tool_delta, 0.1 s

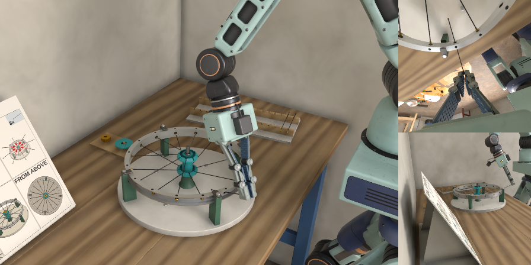R 122 615 790, 27 89 -36, 80 0 60, 5. Base. Camera 752, 2 51 86, 100 -3 0

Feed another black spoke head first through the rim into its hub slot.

R538500495500487500495 B500500500
